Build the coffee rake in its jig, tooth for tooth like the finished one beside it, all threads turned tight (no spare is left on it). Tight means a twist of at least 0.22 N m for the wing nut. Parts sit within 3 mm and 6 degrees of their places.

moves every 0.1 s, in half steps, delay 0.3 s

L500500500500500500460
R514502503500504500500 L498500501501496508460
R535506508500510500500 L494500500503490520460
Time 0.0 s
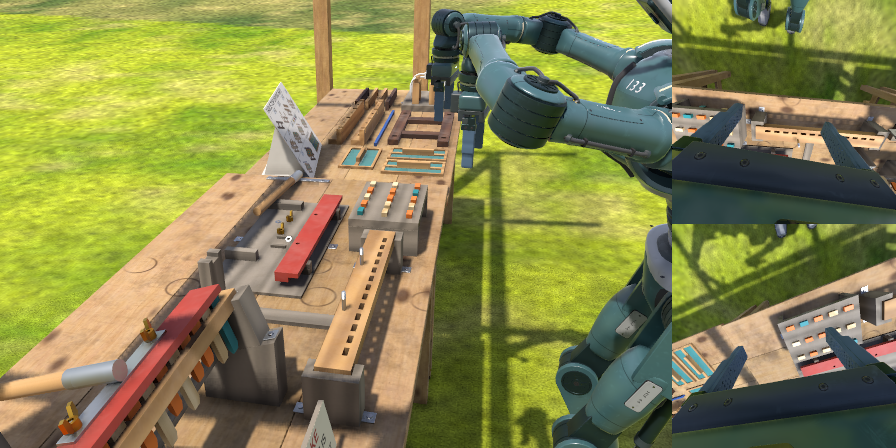C525 R563601623499600500464499407110e634558648 L563598529500600500465500406110e564555455

R566508516500518500500 L492498501507482536460
R594512523500524500500 L488496502510476552460
R611514525500530500500 L485494501512472562460
R620516526500532500500 L485494501513470564460
R623518527499532498500 L487494500510472556464
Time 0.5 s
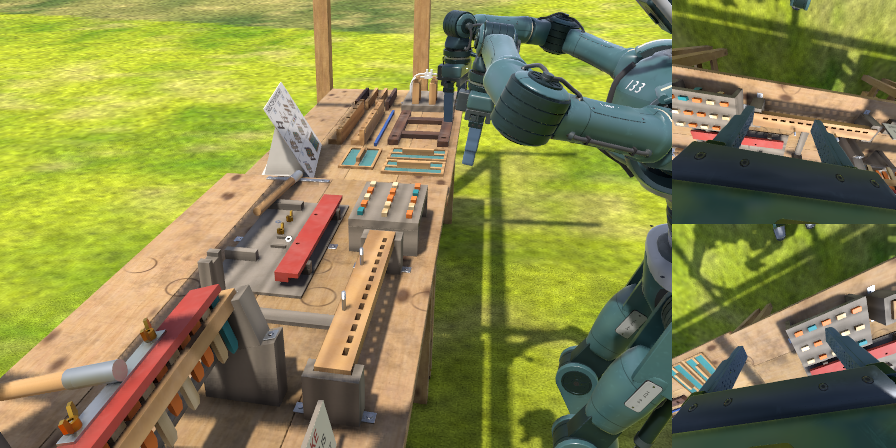C525 R579603626499600500451499413110e646560655 L560597529470595503479497402066e565552454

R621518528499532498500 L491494499507480542500
R621516528499534498500 L494494500505488526500
R621516528499534498500
R621516528501534497500 L499500498501498502500
R617516527501532497500
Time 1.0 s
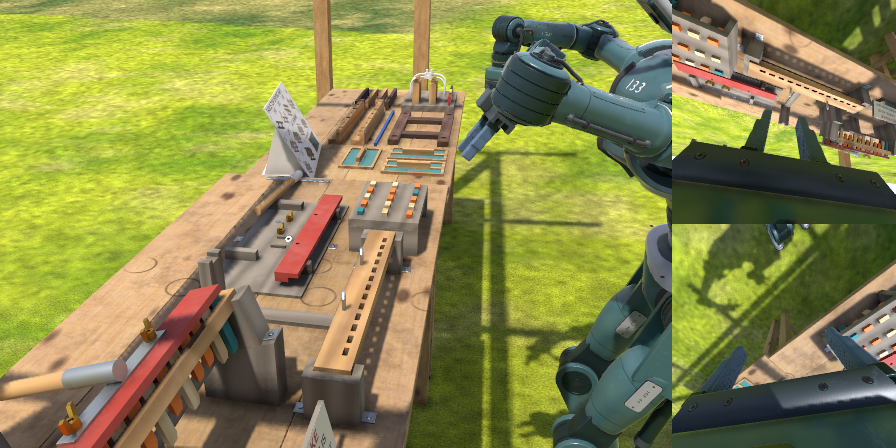C525 R611608634499600500427499431110e677567662 L558596529436577501498500400026e565548459

R600514523499526498500 L500500500500500500500
R576512517499520498500 L500500500
R546506509499512498500
R518502504
hold
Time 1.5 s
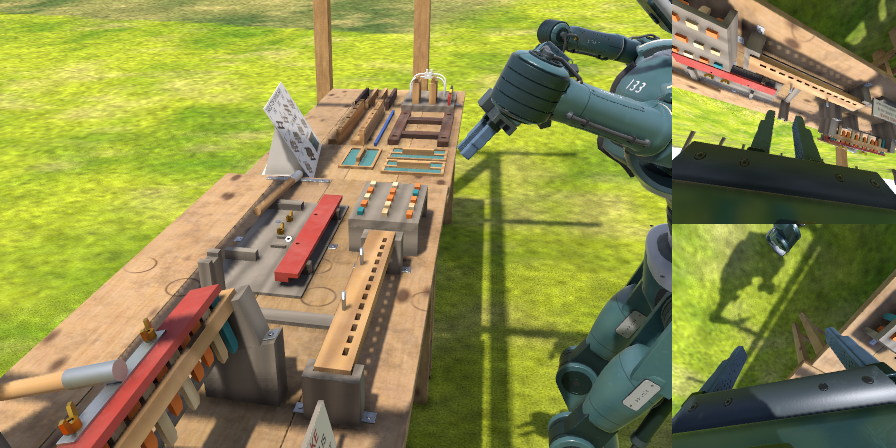C525 R635611639499600500414499449110e706576656 L558596529436576501499500400026e565547459

hold
B501500499
B507499490
B516497474
B527495457
B536493444
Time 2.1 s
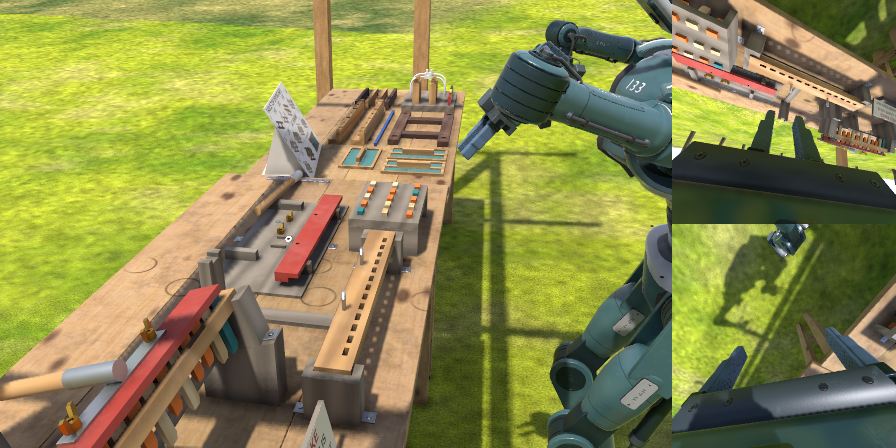C525 R638611640500600500413500451110e709577655 L558596529436576501498500400026e563547461

B543491435
B545490430
B545490430
B540491437
B534493447
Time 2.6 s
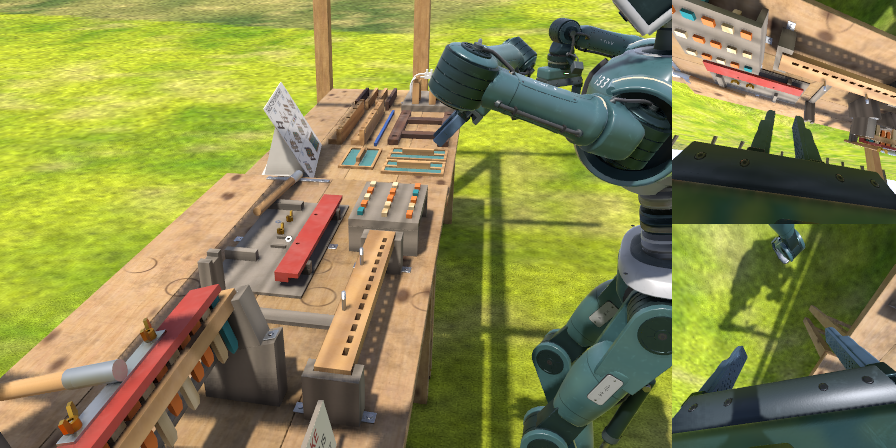C525 R644611653500600500405500468110e719577655 L546596559437577513480500402026e536547494

B524496462
B512498480
hold
hold
hold
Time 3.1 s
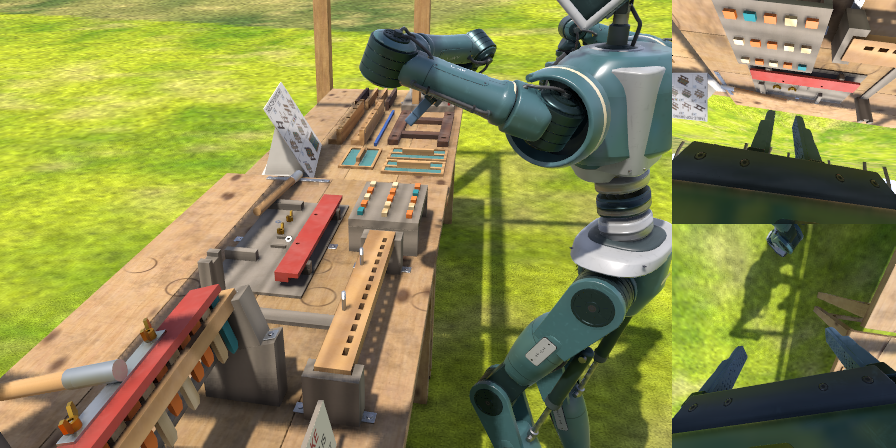C525 R654612666500600499401500487110e726577653 L539596593441577525461500408026e519547526

hold
hold
hold
hold
L490512497498486494500e503492503
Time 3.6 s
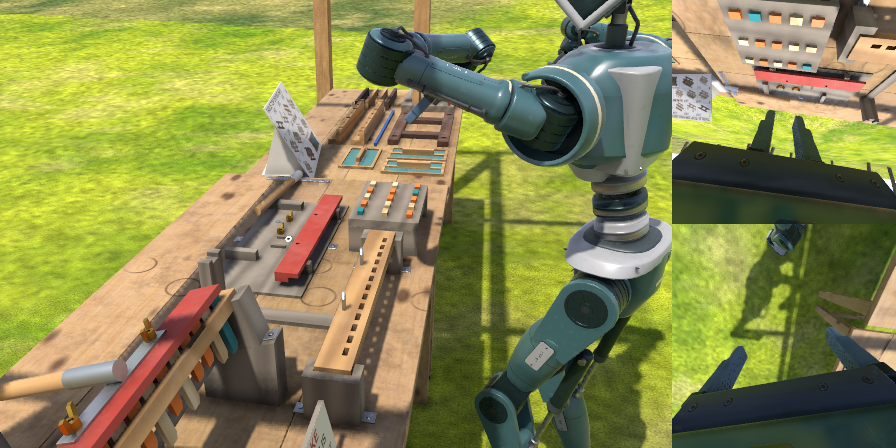C525 R654611666500600500401500487110e726577653 L539596592441577525461500408026e520547525

L481526494496470489500e505488509
L469542492495452481500e501502515
L462554489497438475500
L457560486500428470500
L457562488503426469500
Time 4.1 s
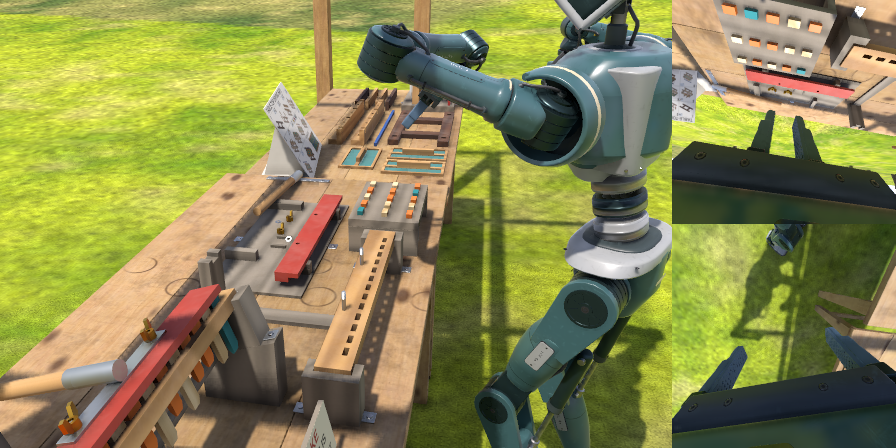C525 R655611666500600500401500487110e726577653 L536601591443582512480500402026e520547527

L458562490508424469500
L459560494511426472500
L460560496514428476500
L459560498519428476500
L460560500522426479500e491534465
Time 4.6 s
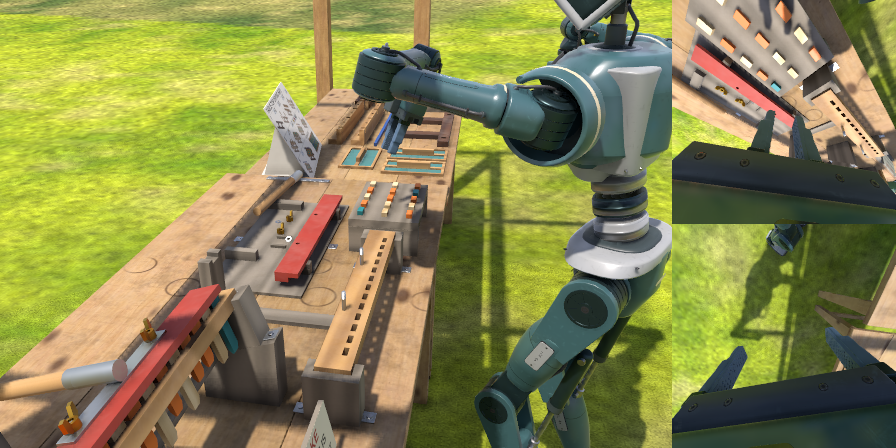C525 R654611666500600500401500487110e726577653 L525617589470594484547500412026e517558527

L458560503525426480500e493540462
L461558504525430487500e494548460
L463560503526434490500e496544461
L474558503517456494500e499534473
L485552501e499526492
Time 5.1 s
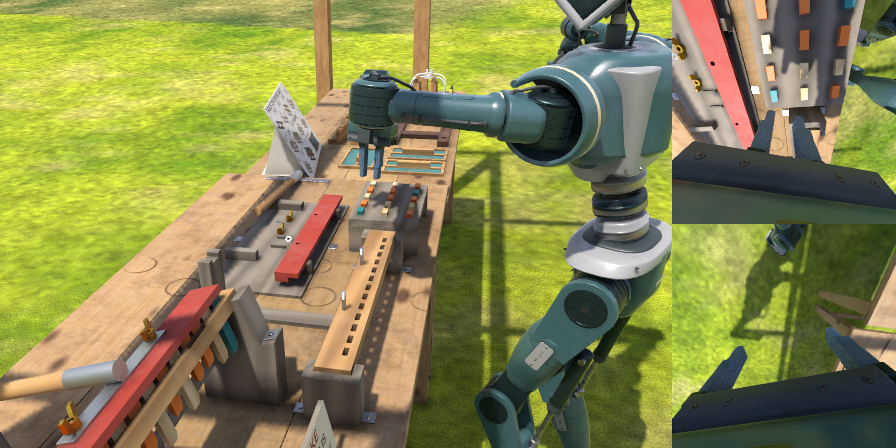C525 R654611666500600500401500487110e726577653 L514633589497600493592500460026e514570518

L494532502
L498512501
L500500500501500502500
hold
L500500500
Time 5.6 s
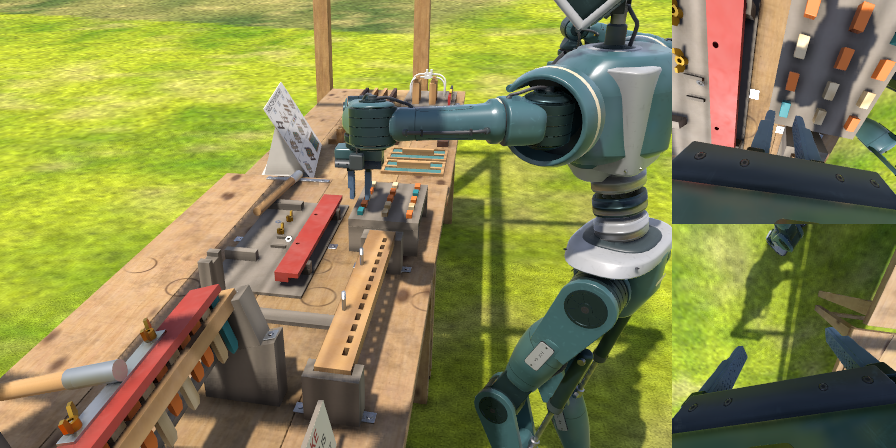C525 R654611666500600500401500487110e726577653 L510643589500600500598500478026e514575516

L500504500
L502518499500502500500
L503536501
L503544501
L500542500500500500482
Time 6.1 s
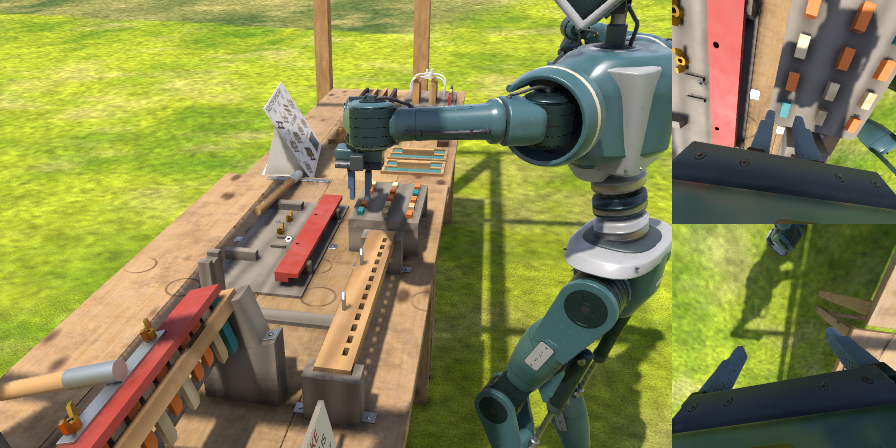C525 R654611666500600500401500487110e726577653 L510645589500600500598500478026e514576515

L500526500
hold
hold
L500496500
L499472498500500500495
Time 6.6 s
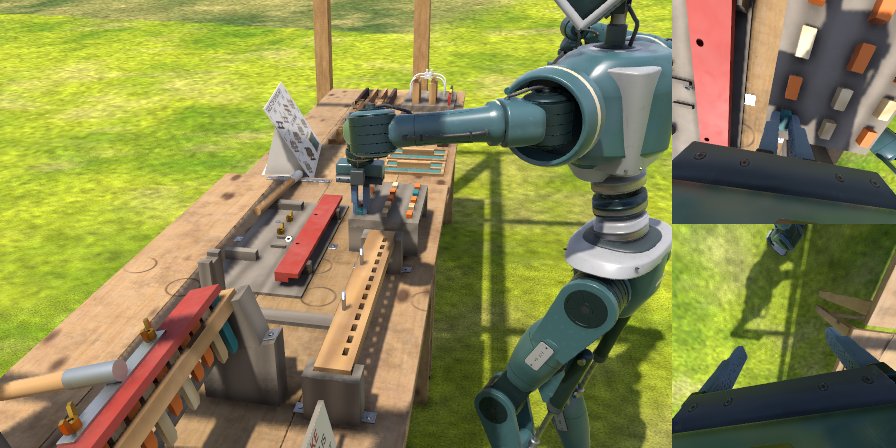C525 R654611665500600500401500487110e726577653 L510653589500600500597500478013e514579517

L500442500
L502414499
L502398499
L499394498e502456493
L500394494e503456490
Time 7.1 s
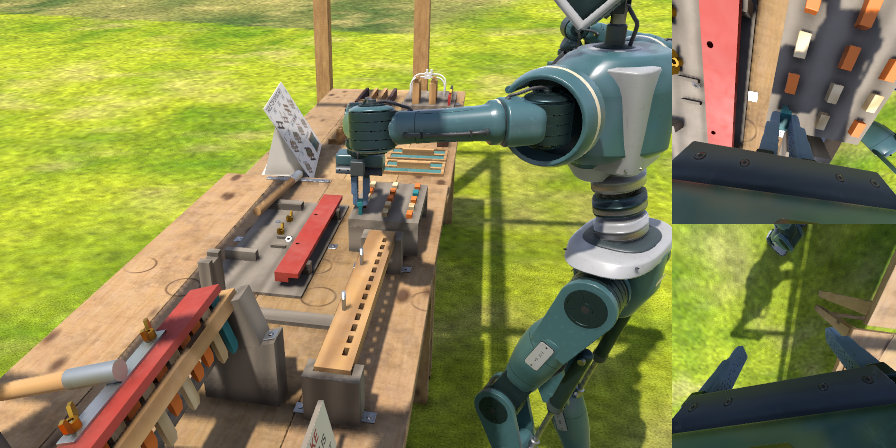C525 R654611666500600500401500487110e726577653 L511642589500600500598500478013e514575515

L497412463499500498500e506462464
L496436425
L492466390
L491488371500500500500
L491500365
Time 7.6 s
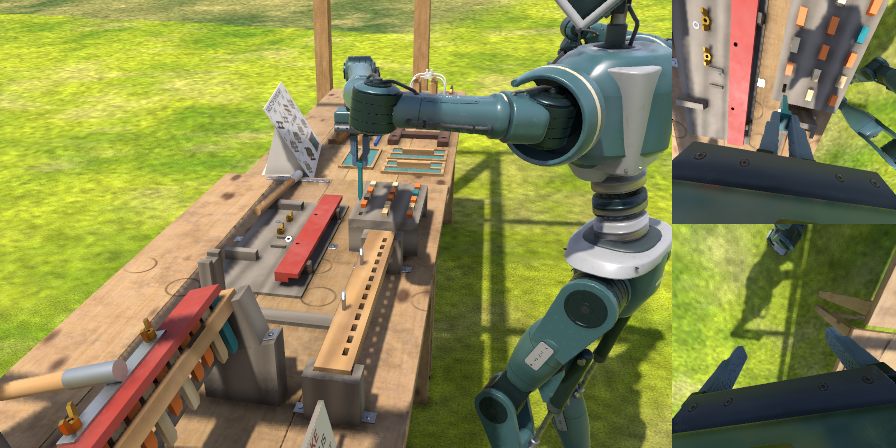C525 R655612666500600499401500487110e726577653 L510618581500600500597500478013e515566507

L490502363
L491502365
L490502363
L491500365
L489500366
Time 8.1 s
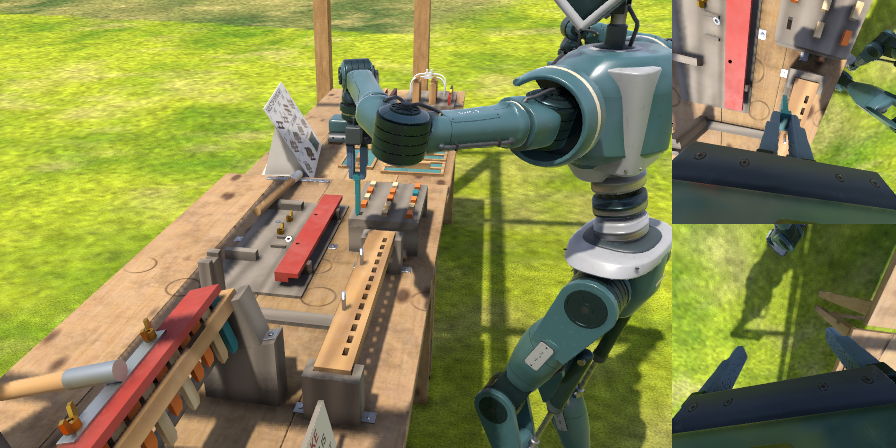C525 R654611666500600500401500487110e726577653 L508616547500600501597500478013e527571474

L491500365
L491500365e585530437
L491502365e581530449
L491502365e580512456
L491502365e579482460
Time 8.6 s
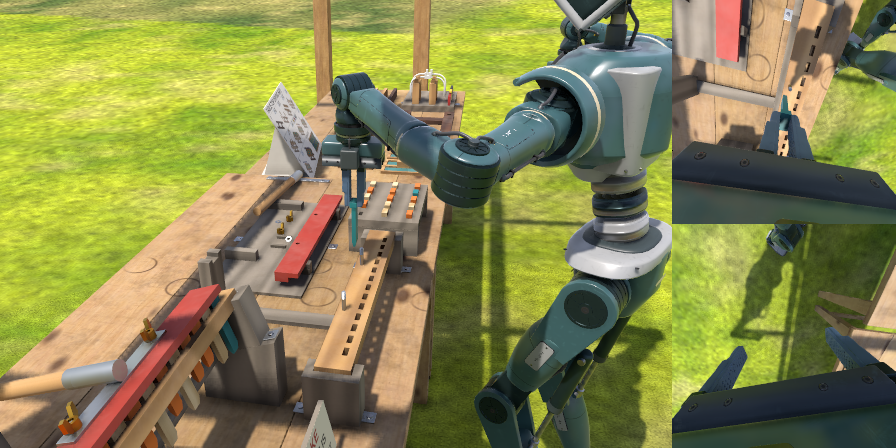C525 R654611666500600500401500487110e726577653 L505616511500600501597500478013e548578452

L491502365e575464466
Re500500500 L489502366e566462476
L490506367
L490514369
L491524378
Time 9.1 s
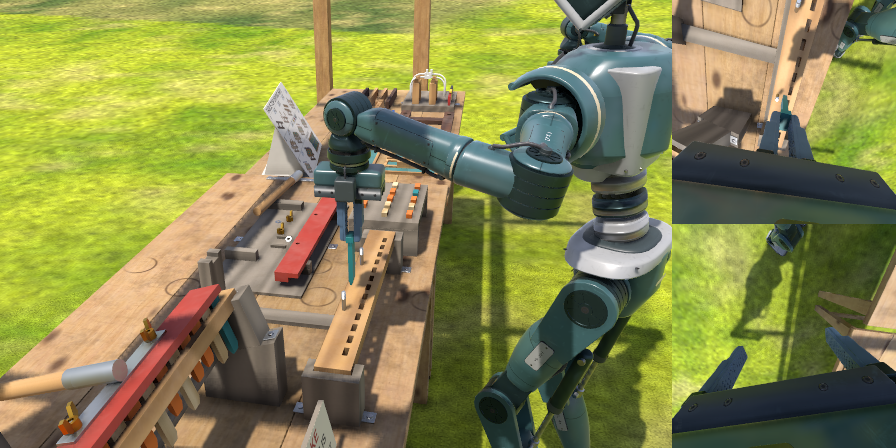C525 R655611666500600500401500487110e726577653 L503617475501600501598500478013e568575442

L494536415
L497546456498500501500
L497532486e504510499
L499512496
hold
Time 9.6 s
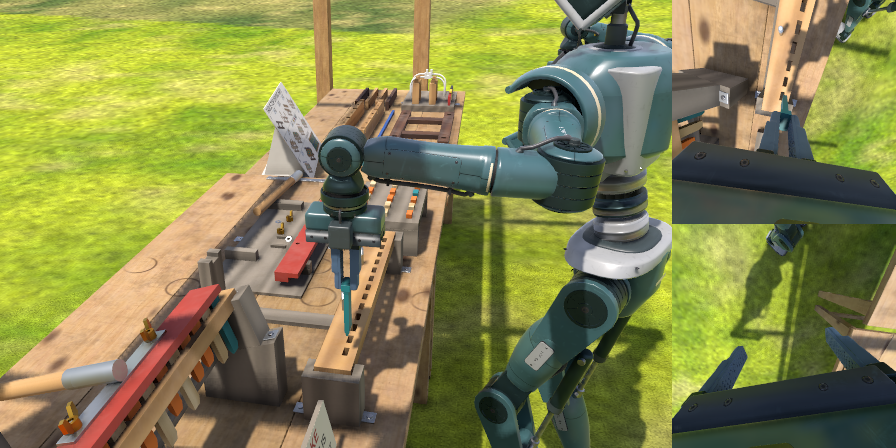C525 R654611665500600500401500487110e726577653 L501624450500600501598500478013e575574441

hold
L496510508
L495522510
L496528508
L499530503
L498540501
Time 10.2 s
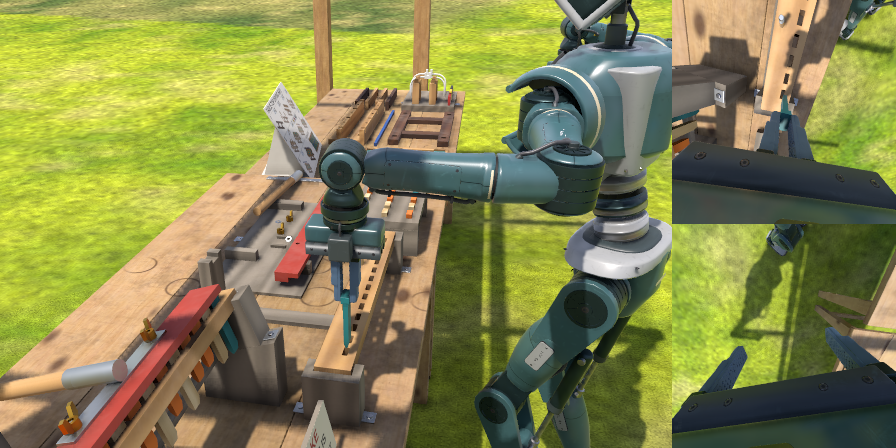C525 R655611666500600500401500487110e726577653 L500627450500600500598500478013e574575441

Re502500499 L498552501e498512501
L500566500e496514501
L499572498e494512502
L499566498e494510502
L498550501e494510502
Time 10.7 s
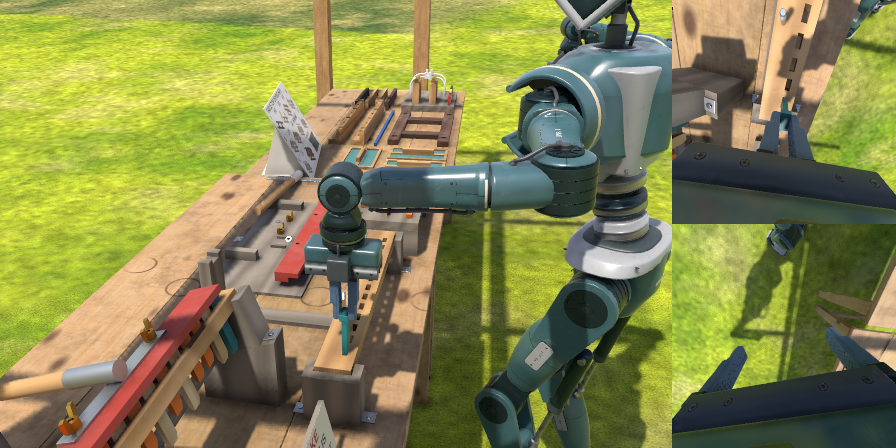C525 R654611666500600500401500487110e726577653 L500638450500600500598500478013e573577441

L500528500
hold
hold
hold
L500500500500500500513
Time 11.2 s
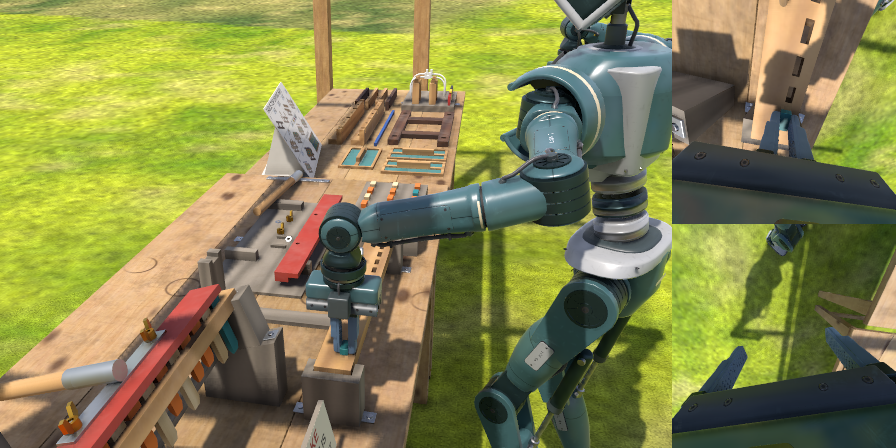C525 R654611666500600500401500487110e726577653 L500651450500600500597500478013e572579441

hold
hold
hold
L500488500
L500468500
L504452518
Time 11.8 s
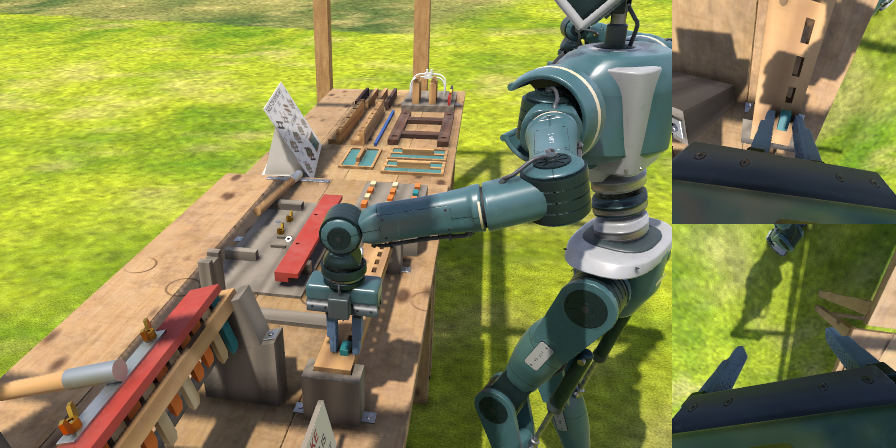C525 R654611666500600500401500487110e726577653 L500651450500600500597500478026e572579441

L510444552
L515452588e502494499
L521476614e490498502
L522492628e477502506
L523498632e465500509
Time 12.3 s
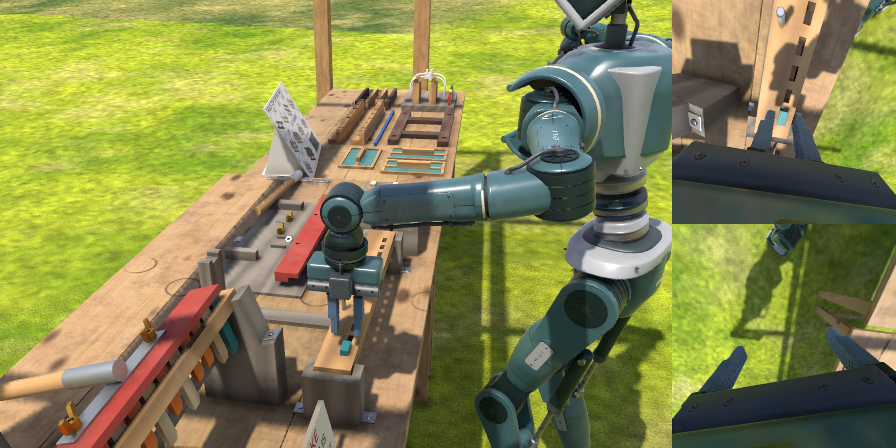C525 R654611665500600500401500487110e726577653 L501641457500600500598500478026e574576441

L524498634500500500500e451500516
L526500633e438500523
L525498631e429498528
L523498632e420500538
L522498630
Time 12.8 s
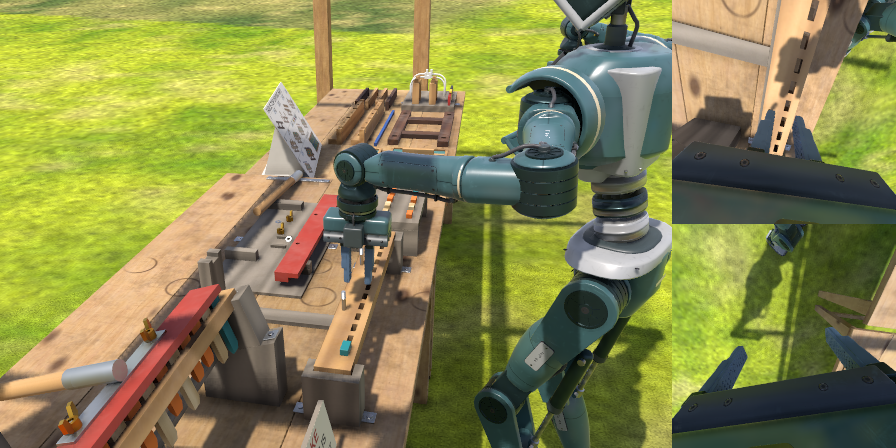C525 R654611666500600500401500487110e726577653 L507638491500600499597500478026e563576444

L523500632
L524500630
L525502631
L523504632
L524504634
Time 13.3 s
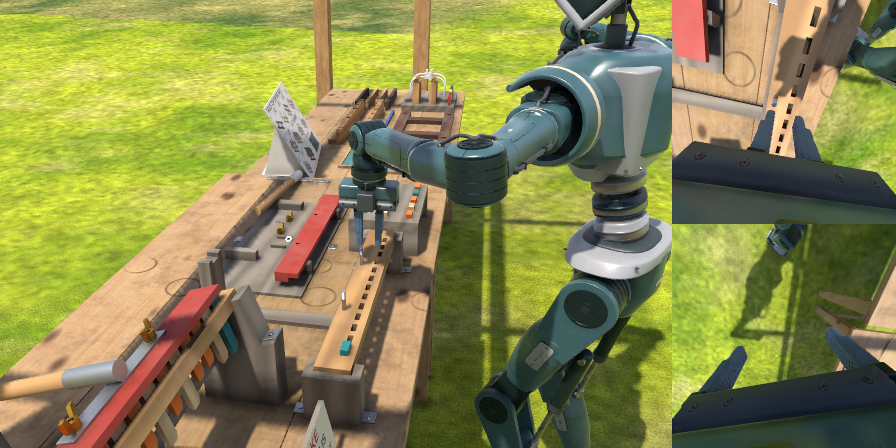C525 R654611665500600500401500487110e726577653 L515638529500600499597500478026e539576459

L525504631e427496621
L525502631e437492625
L524504630
L524508628
L521520603
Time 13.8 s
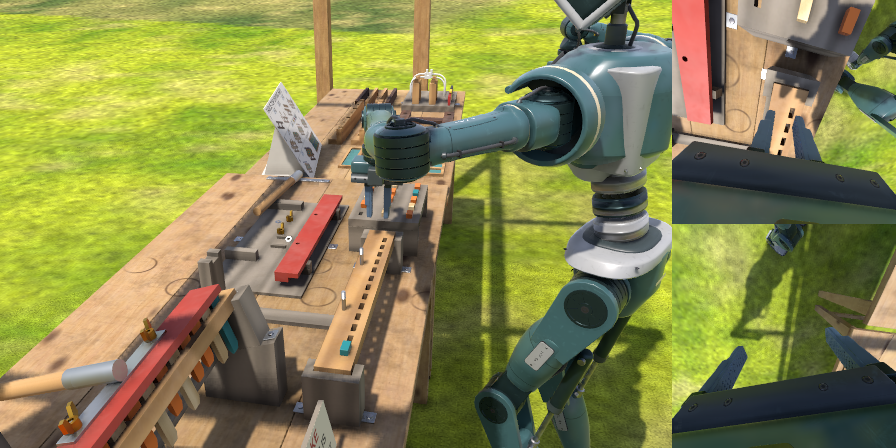C525 R654611666500600500401500487110e726577653 L520639560500600499598500478026e519575490

L512536562
L504538528
hold
L500504500
hold
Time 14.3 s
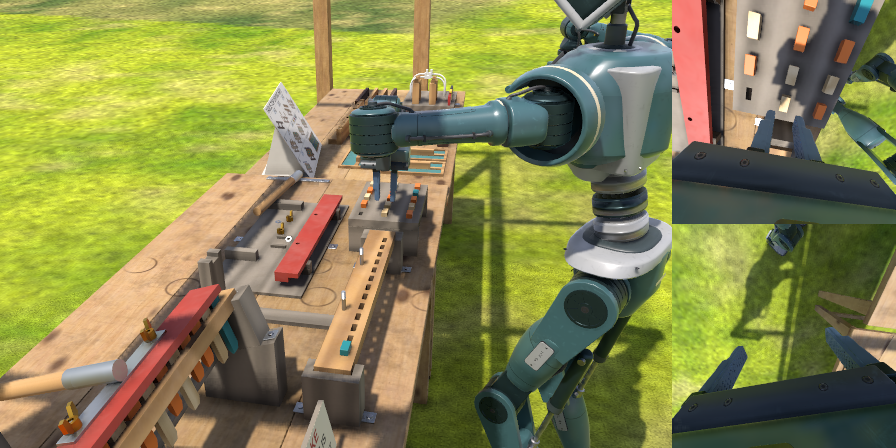C525 R654611666500600500401500487110e726577653 L525645585500600499598500478026e514579513

hold
hold
L500514500
L500526500501500497500
L498532501
L498528501500500500481
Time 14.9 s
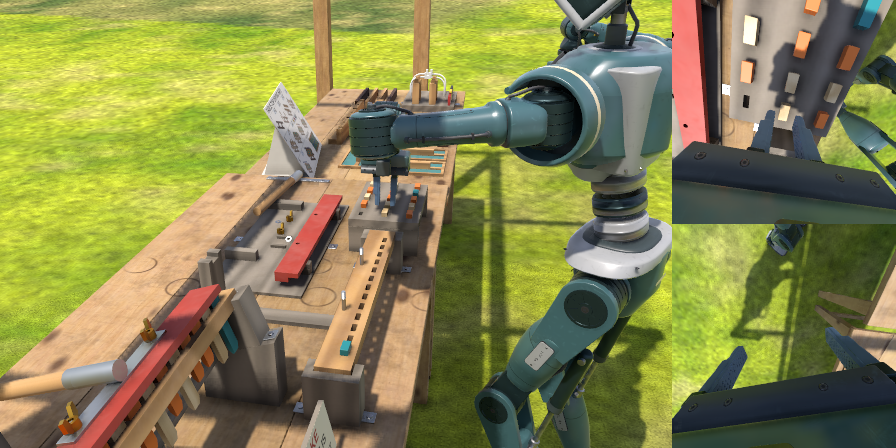C525 R654611666500600500401500487110e726577653 L525646586499600500598500478026e514579513

L500518500
hold
L500500500
L500496500
L500474500
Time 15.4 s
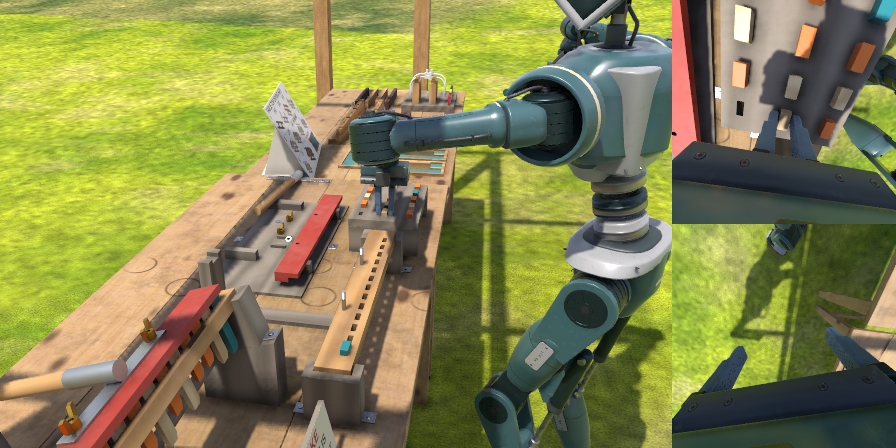C525 R654611666500600500401500487110e726577653 L525653586500600500597500478014e514582513

L500446500
L500420500e498460494
L500406500
L500398500
L499402492
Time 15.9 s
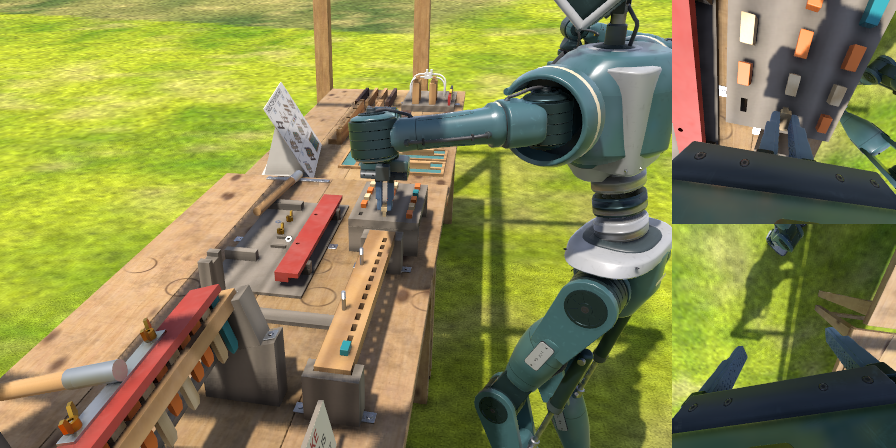C525 R654611666500600500401500487110e726577653 L525645586500600500597500478013e514577512

L494416460
L487436424
L481466390
L476490370
L475500362
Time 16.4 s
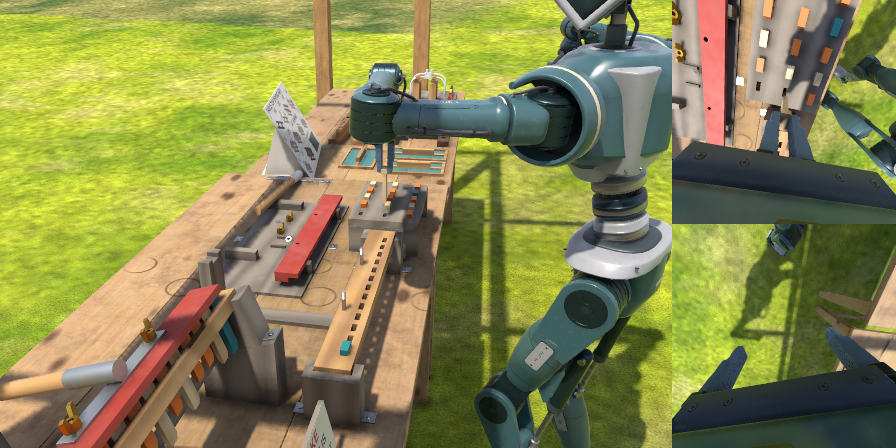C525 R654611666500600500401500487110e726577653 L524621580500600500597500478013e515569503

L475502362
L475502362
L475502362
L476502364
L475502362e599524417
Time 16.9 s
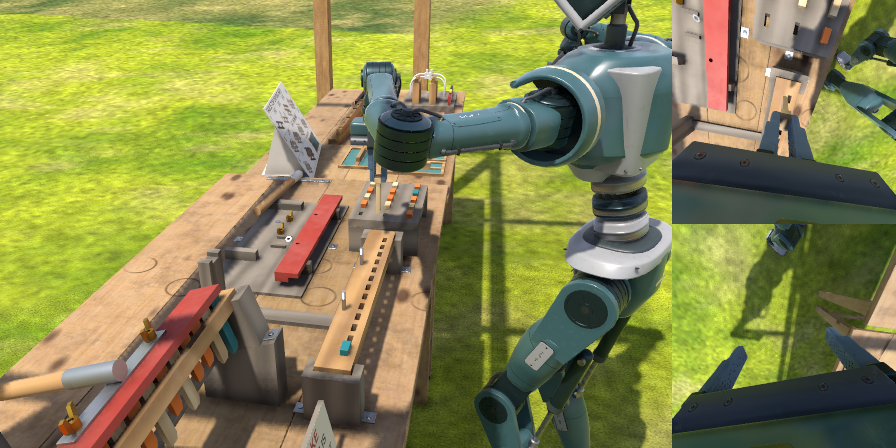C525 R654611666500600500401500487110e726577653 L518618546500600501598500478013e530573469

L475500362e596528431
L476500364
L475502362
L475504362e582494461
L476508364e571476472
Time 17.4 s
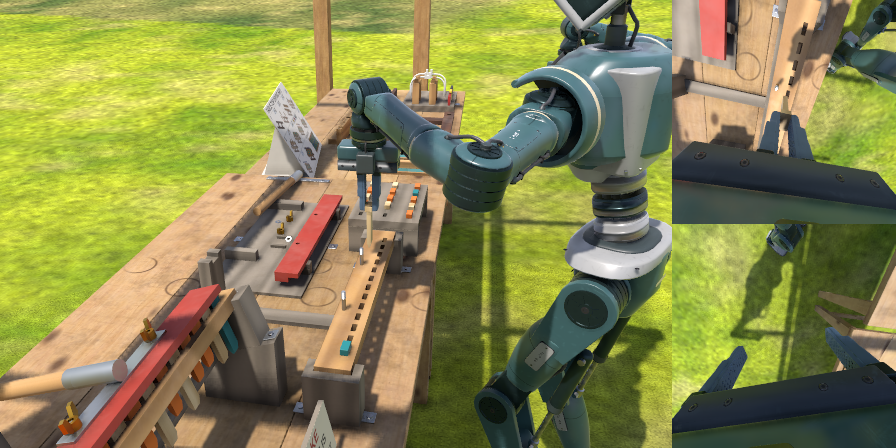C525 R654611666500600500401500487110e726577653 L511618507501600501597500478013e555579448

L476510364e558476479
L474516365e545490488
L475526375e531500493
L483540413e516500496
L490548455e510506498
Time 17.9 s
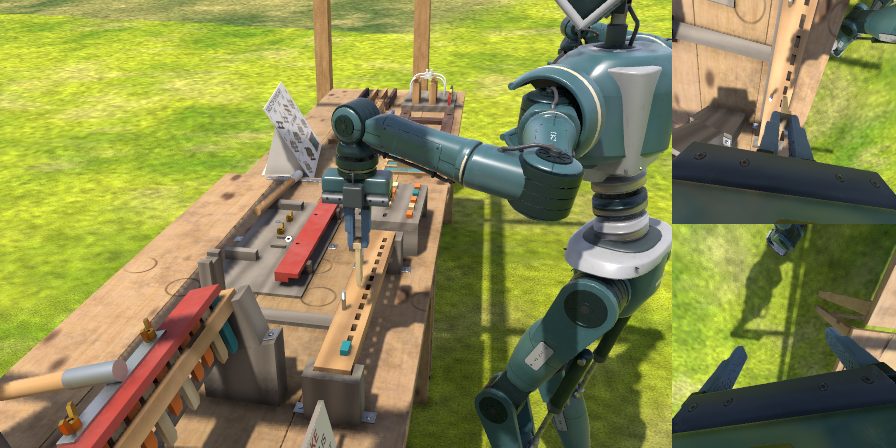C525 R655612666500600500401500487110e726578653 L505620474501600500598499478013e572576441

L494534485
L497512497
hold
hold
L499506503501502502500
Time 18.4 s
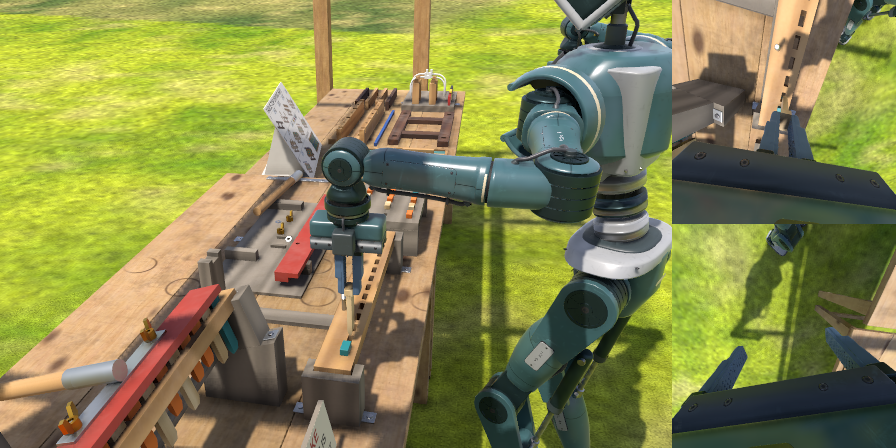C525 R654611666500600500401500487110e726577653 L502629458501600500598499478013e574577441

L500512504
L499520503
L500530500
L500552500
L500576500e496508501
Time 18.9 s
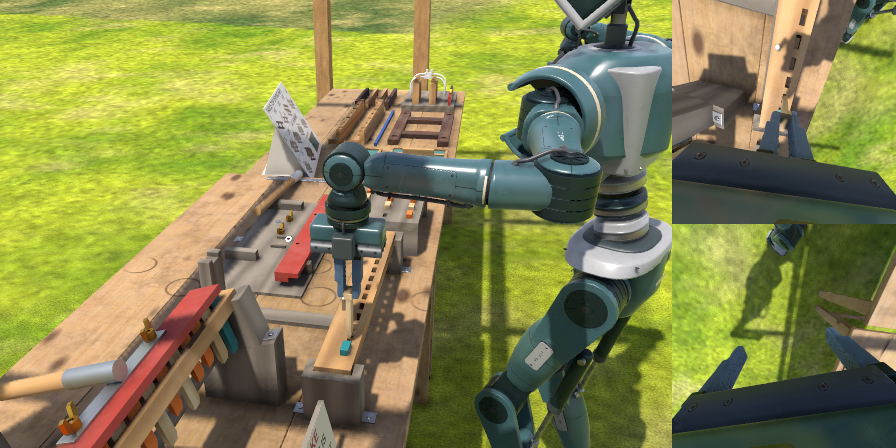C525 R655611666500600500401500487110e726577653 L502631459500600500597500477013e574577441

L498584501e494514502
L498574501e494514502
L500546500
L500516500
hold
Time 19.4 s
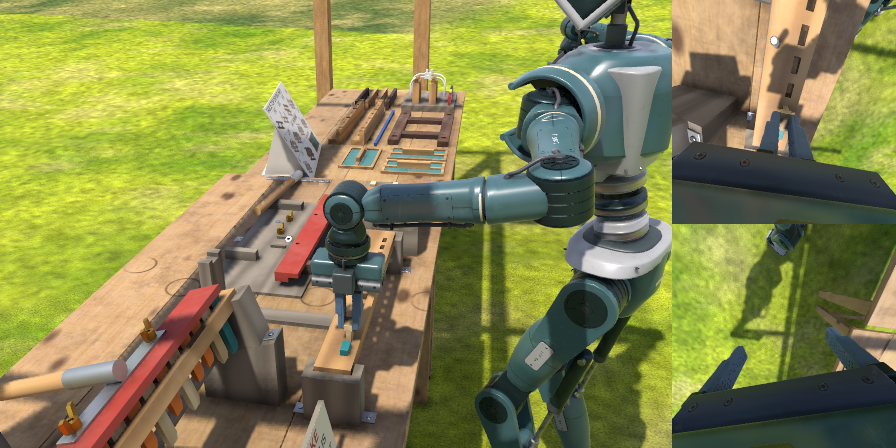C525 R654611665500600500401500487110e726577653 L502650458500600500597500477013e573580441

hold
L500500500498500501513
hold
L500500500500500500500
hold
L500488500
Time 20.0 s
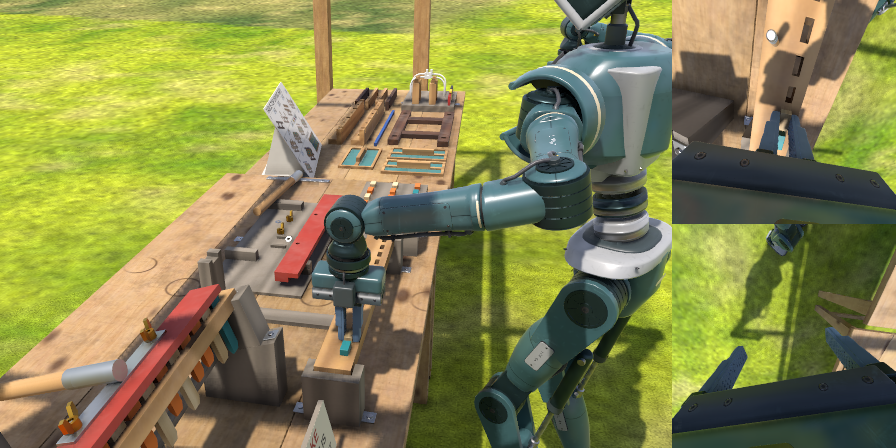C525 R654611666500600500401500487110e726577653 L502651459499600500597500477022e573580441

L500468500
L507450519
L518442555
L528452592e500498500
L534476615e490502502
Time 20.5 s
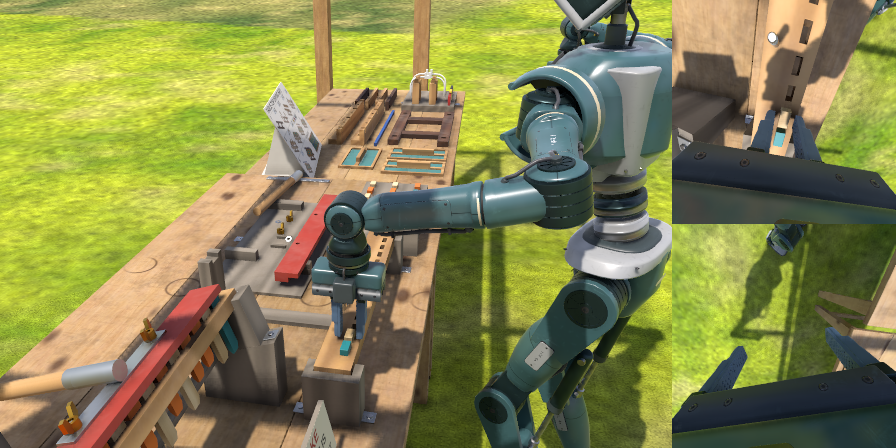C525 R654611666500600500401500487110e726577653 L502647459500600500597500477026e574579441

L539494629e471504508
L541498634e457498511
L539498635e444498516
L541498634e427496527
L541498634e414496538
